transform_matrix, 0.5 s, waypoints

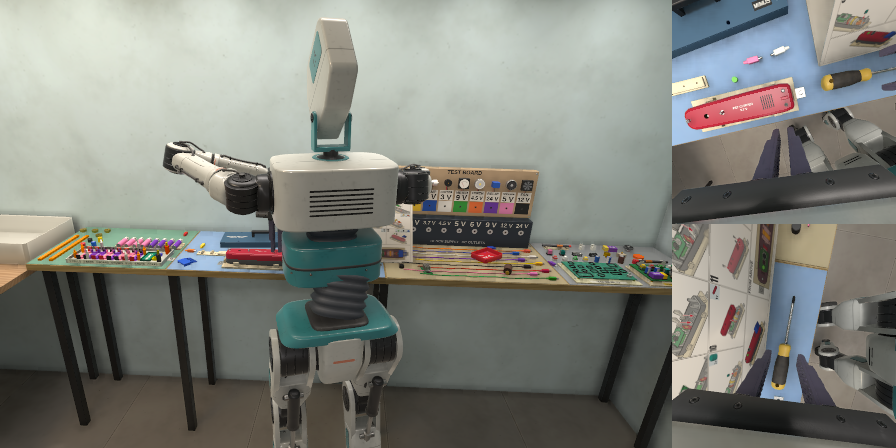R 332 -85 85, 0 -1 -100, -96 26 0, 46. L 320 130 100, 0 0 -100, -35 -94 0, 14. Base. Camera -1049 264 712, 91 -23 -35, -24 -97 2
right matrix: -0.265 -0.964 -0.003 0.332 -0.964 0.265 -0.006 -0.085 0.007 0.001 -1.000 0.085; gripper: 0.046
left matrix: 0.936 -0.351 -0.005 0.320 -0.351 -0.936 0.004 0.130 -0.006 -0.002 -1.000 0.100; gripper: 0.014
base: 0.000 0.000 0.000

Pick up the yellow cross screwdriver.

right matrix: -0.298 -0.955 0.002 0.333 -0.955 0.298 -0.004 -0.082 0.004 -0.003 -1.000 0.062
left matrix: 0.936 -0.351 -0.005 0.320 -0.351 -0.936 0.003 0.130 -0.005 -0.002 -1.000 0.100
